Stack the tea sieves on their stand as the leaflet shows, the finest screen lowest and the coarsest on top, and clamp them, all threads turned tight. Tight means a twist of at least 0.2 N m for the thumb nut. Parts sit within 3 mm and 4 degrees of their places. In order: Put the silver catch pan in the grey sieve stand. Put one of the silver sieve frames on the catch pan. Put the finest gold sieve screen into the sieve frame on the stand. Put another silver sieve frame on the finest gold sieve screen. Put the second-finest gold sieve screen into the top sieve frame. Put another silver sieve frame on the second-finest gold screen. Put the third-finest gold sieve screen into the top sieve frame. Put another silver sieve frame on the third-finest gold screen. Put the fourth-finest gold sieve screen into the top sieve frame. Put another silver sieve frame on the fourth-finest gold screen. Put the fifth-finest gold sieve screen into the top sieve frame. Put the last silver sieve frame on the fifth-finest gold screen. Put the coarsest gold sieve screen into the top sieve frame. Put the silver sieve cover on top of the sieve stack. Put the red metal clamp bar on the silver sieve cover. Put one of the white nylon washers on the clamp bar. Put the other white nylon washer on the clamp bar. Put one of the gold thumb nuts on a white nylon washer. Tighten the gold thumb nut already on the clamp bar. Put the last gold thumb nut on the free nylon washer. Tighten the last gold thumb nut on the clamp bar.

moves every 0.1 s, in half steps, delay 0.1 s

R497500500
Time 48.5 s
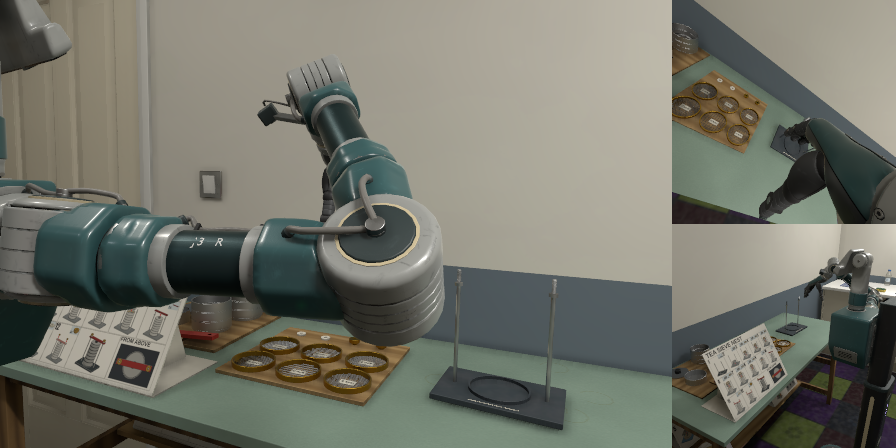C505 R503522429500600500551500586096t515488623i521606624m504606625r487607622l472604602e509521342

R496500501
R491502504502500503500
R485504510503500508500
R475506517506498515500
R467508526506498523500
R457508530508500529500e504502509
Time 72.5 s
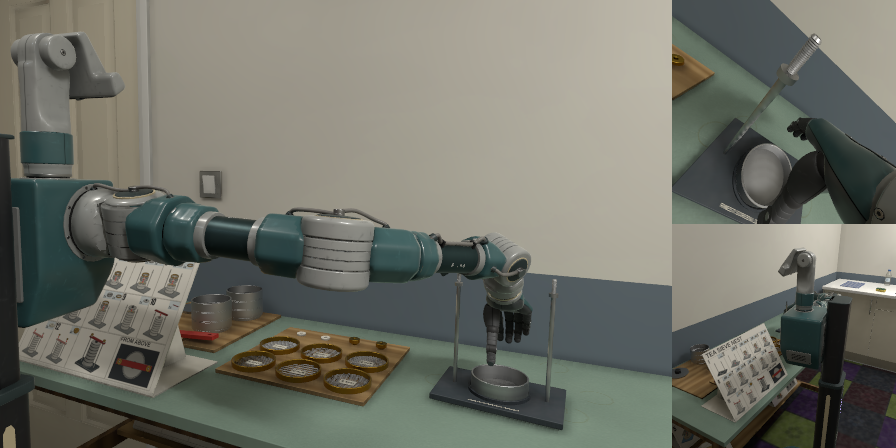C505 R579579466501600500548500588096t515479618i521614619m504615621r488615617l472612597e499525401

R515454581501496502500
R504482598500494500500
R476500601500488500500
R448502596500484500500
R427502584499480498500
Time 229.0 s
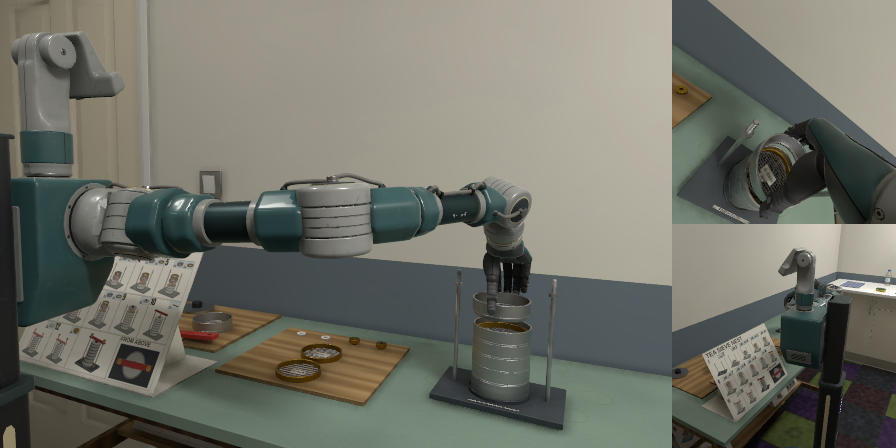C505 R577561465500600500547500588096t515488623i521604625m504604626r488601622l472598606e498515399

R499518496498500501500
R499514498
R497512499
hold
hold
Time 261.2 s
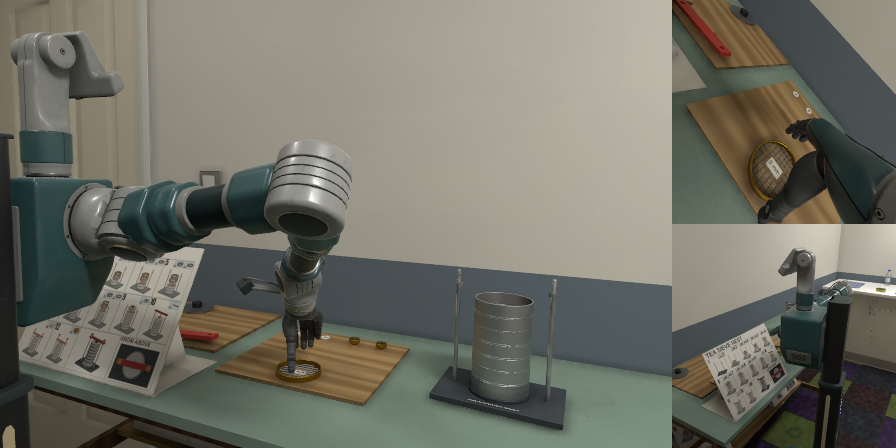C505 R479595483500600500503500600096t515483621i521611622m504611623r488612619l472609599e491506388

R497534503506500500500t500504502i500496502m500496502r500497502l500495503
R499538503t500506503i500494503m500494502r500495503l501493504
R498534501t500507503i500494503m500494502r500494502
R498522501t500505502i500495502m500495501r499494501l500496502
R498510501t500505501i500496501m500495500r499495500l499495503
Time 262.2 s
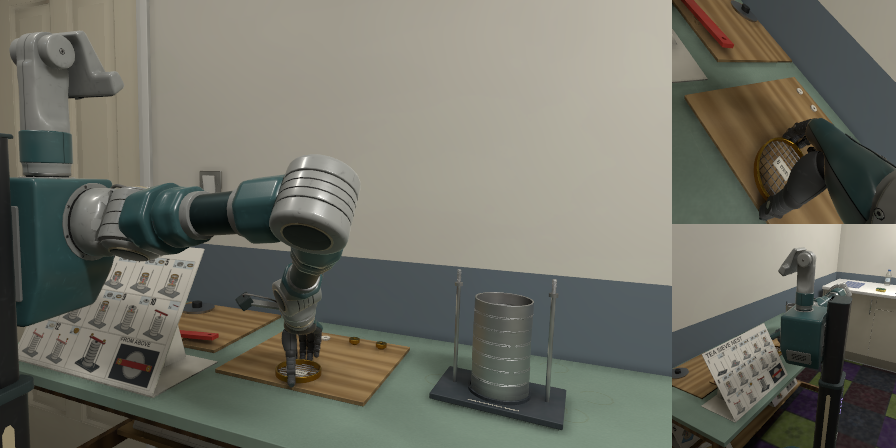C505 R479602483500600503503497600096t515488622i521597626m504603625r487597621l472590609e493511390

Rt500509502r500495500l500494500
Rt500506502i500501500m500494501r500495500l500495500
Rm500494501r500499500l500495500
Rm500494501r500501500l500495500
Rt501506502l500495500
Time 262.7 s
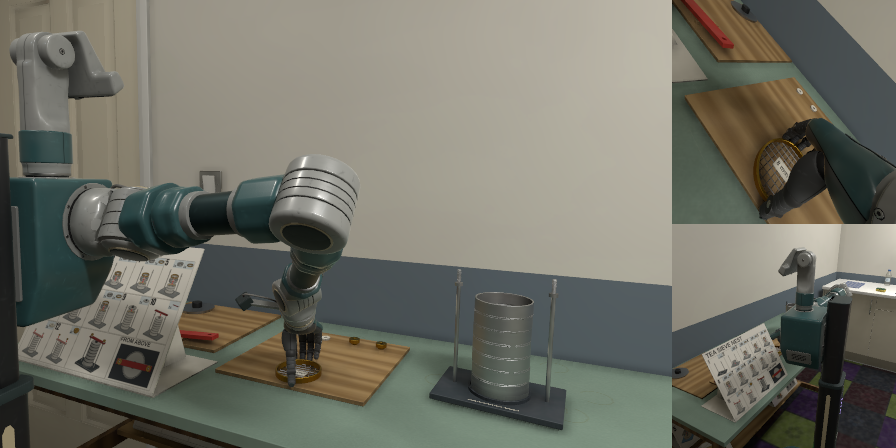C505 R479602483500600503503497600096t514487623i521597625m504600625r487594621l472579609e493510390

Rl500495500
Rt501499500l500495500
Rm500494500l500495500
Rl500495500
Rm500494500l500495500
Rm501494501l501495500
Rm501493501l501495500
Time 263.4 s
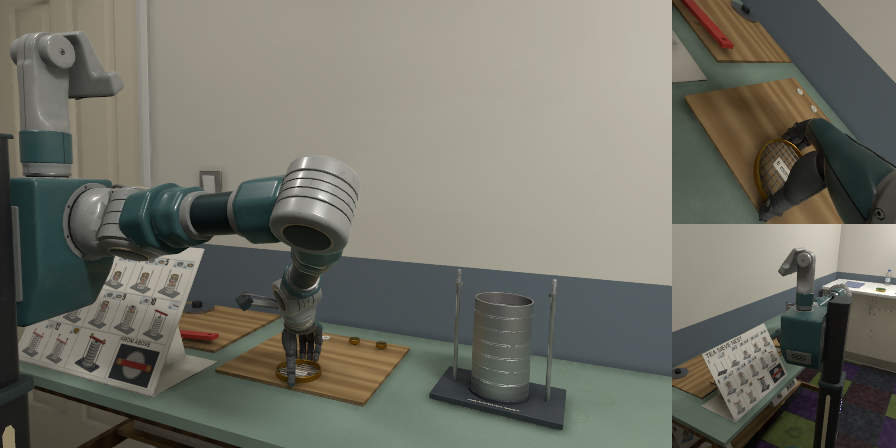C505 R479602484500600503502497600096t514486622i521597625m503598624r487595621l472570609e493511390

Rl500495500
Rl500495500
Rt500503501m500499500r500499500l499502502
Rt500513504i500494501m500496501r500498500l500529499
Rt501525505i499488501m500493500r500496500
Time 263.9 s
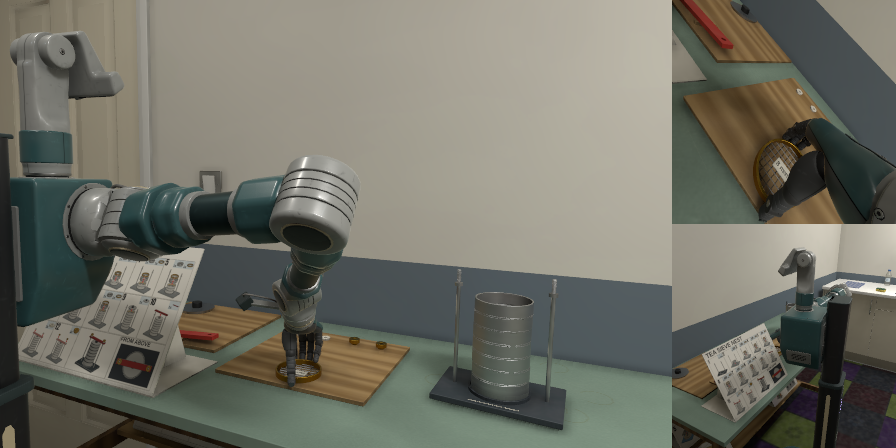C505 R479602484500600503502497600096t515486622i521597625m504597625r487594621l472565610e493511390

Rt501532505i499485501m500489500r500495501
Rr501495501
Rt501531504i500485500m500489500r501495500l500499500
R500498500l500499500
R501482497
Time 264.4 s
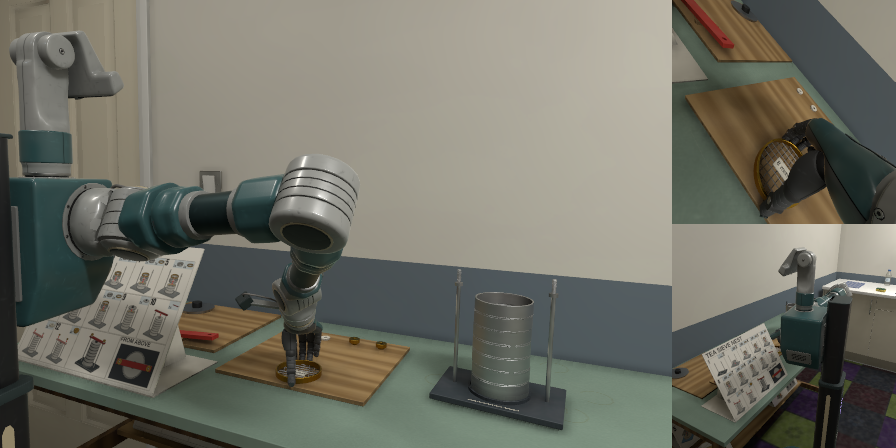C505 R479602483500600502503498600091t514489623i521593626m504596625r487593622l472592608e493510390

R511460494502502499500i499486501
R525444485500504500500e472452474
R548442473500508500500e463432473
R569446461500512500500t498529504i499484501m501488500r501494500e457416481
R582448457500514500500e456426481
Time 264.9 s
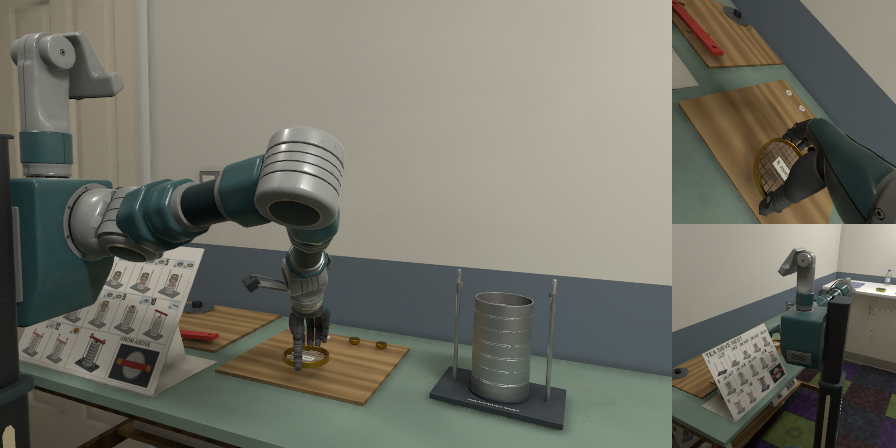C505 R487590479500600502507498600090t516490624i521594626m504596625r487593621l472591608e485496384

R589448457499516498500
R586448456499514498500
R583448452500514500500
R581450453501514502500
R581450453498514501500
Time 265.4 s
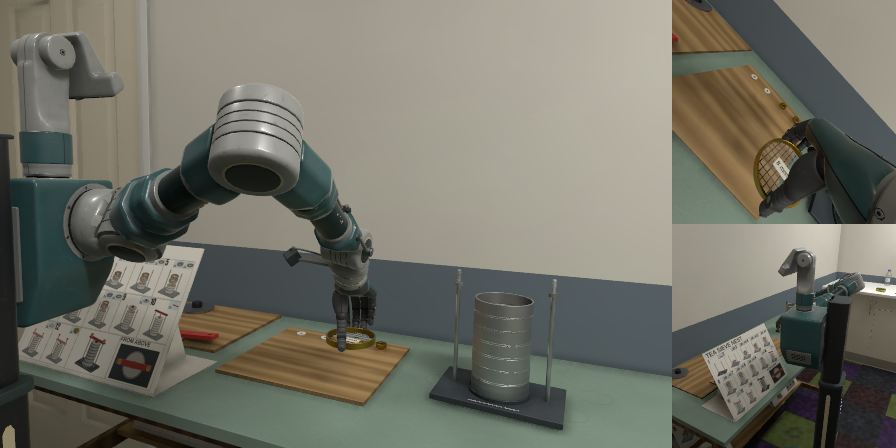C505 R510576466500600502520498598090t515489624i521593626m504596625r487593621l472591608e475495373

R584450454498514501500t497530504i500485501m500489500
R584450454498514501500
R584450454499514498500
R584450456499514498500
R586450462500514500500
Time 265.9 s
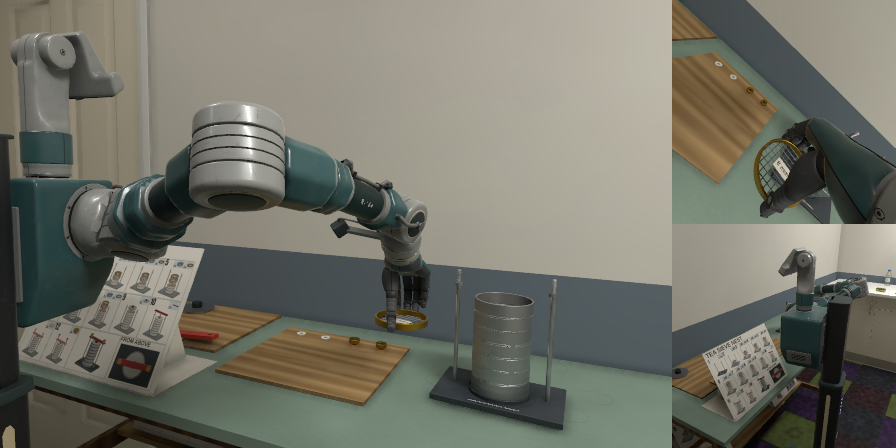C505 R532563454500600501533499595090t514490623i522593626m504596625r487593621l472591608e473499370

R589452469498512501500e527500524
R593456483497512499500
R599462498497512499500t499529504
R598472521500512500500
R595480541500510500500
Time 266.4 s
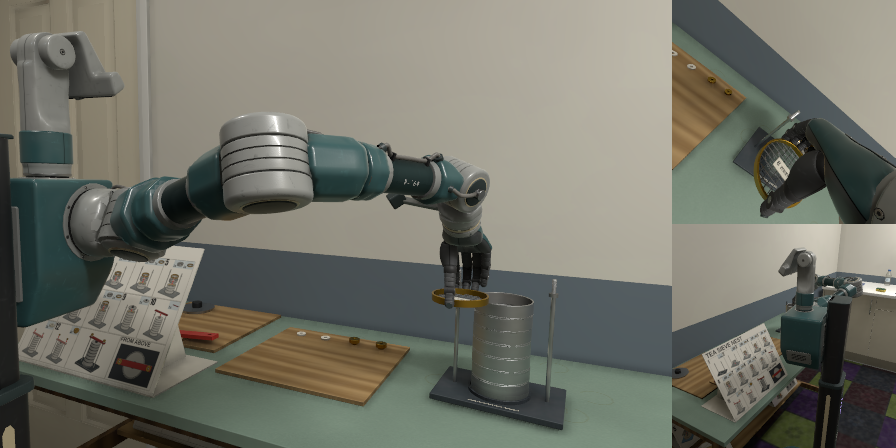C505 R555552449500600500542500591090t514490623i522593626m504596625r487593621l472591608e481500378

R582492559499506498500
R566502564
R542506553499502498500
R522506535
R510504518
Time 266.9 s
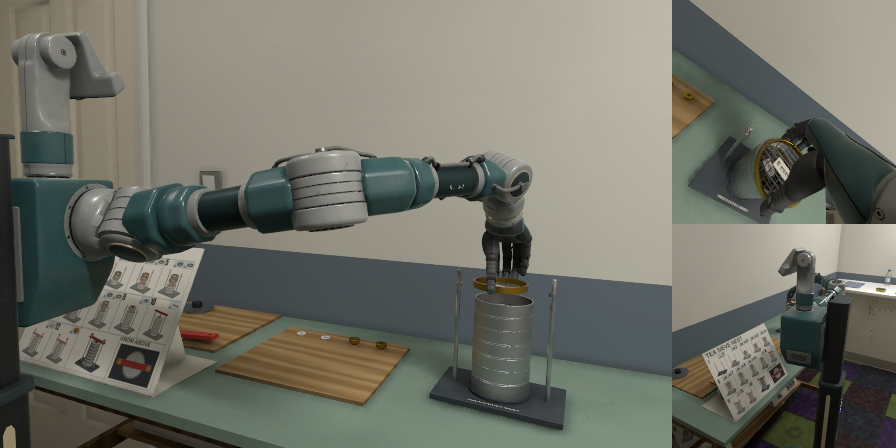C505 R575550463499600500547500588090t514490623i522593626m504596625r487593621l472591608e497508399

R506504511t500528504i499485500m501489500
R503502508
R500500506
hold
hold
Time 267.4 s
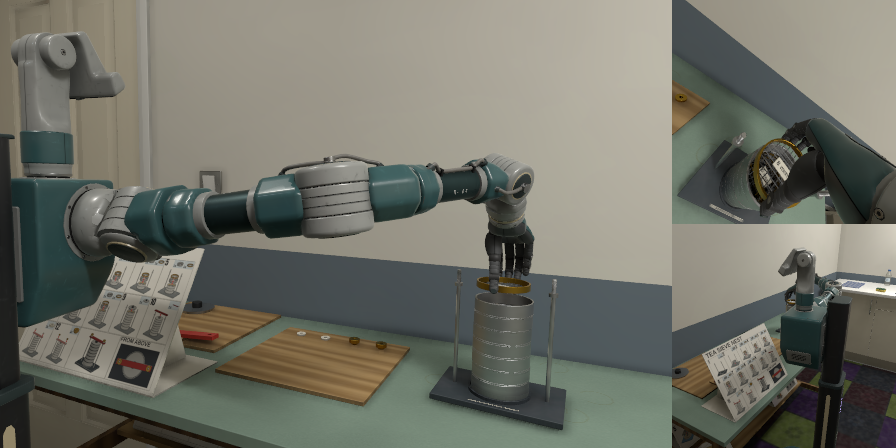C505 R577550465500600500547500588090t514489623i522593626m504596625r487593621l472591608e498509401

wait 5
R496500499
hold
hold
hold
R499510498
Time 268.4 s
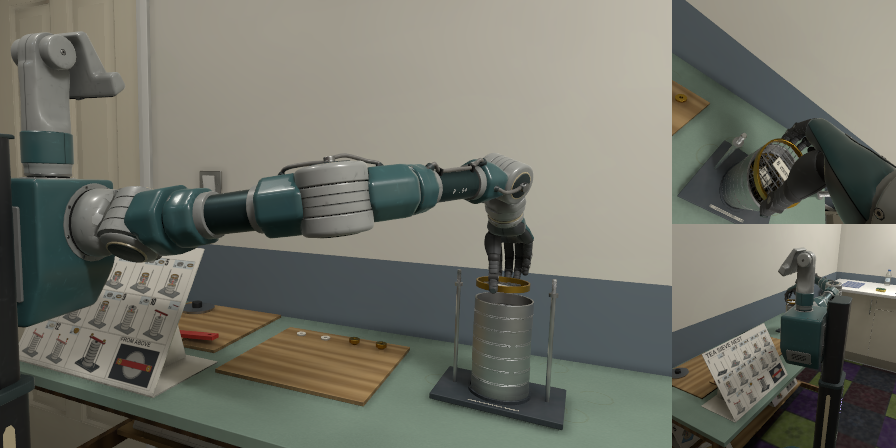C505 R577550465500600500547500588090t514489623i522593626m504596625r487593621l472591608e498509400

R499522496
R499524496
R499518496t501528504i498485501m500489500r500494501
R497514499
R498512501
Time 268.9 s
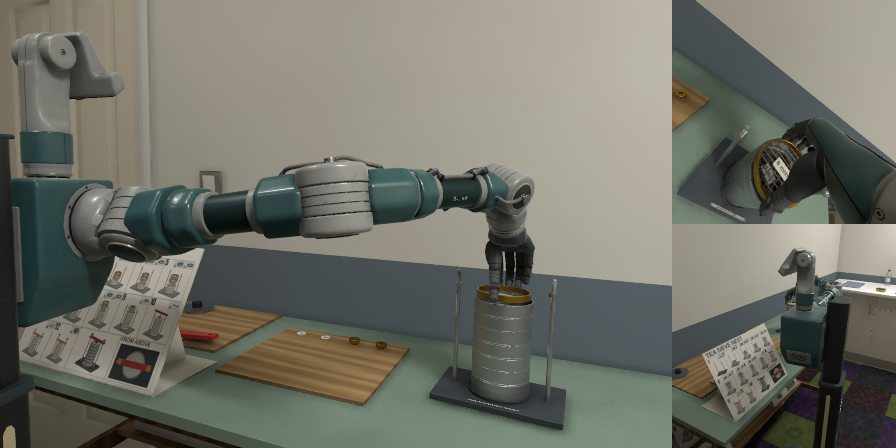C505 R577555464500600500547500588090t516490624i521593626m504596625r487593622l472591608e498509400

hold
R497504499t498527504r501495500
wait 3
R498504501
Rt498520504i499489501m501492500r501496500l500499501
Rt499507502i500496500m500497500r500499500l500500501
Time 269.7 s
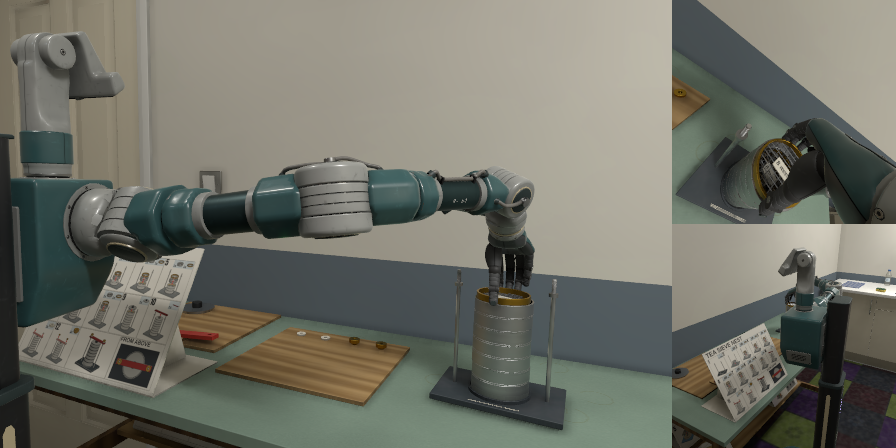C505 R577556464500600501547499588090t516489623i521593626m504596625r487592622l472592608e498509400

Rt501500500i500501500m500501500r500501500l500501500
Rt501500500i500502500m500502500r500502500
Rt500498499i500502500m500502500r500502500l500503499
Rt499497498i500502500m500502500r500503500l500503499
Ri500503500m500504500r500504500l500504498
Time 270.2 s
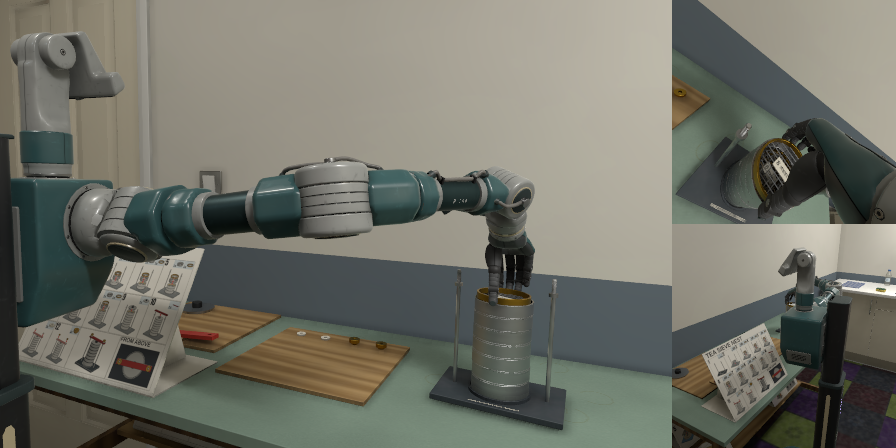C505 R577556464500600501547499588095t516486622i521596626m504598625r487595622l472593608e498510400

Rt500499499i500503500m500504500
Rt500502500i499502500r500501500l500502499
Rt500503501
Rt500504502i500501500m500501500r500502500l499504498
Rt500502502i501505499m500505500r500507500l499507497
Rt500501501r501508500l500507497
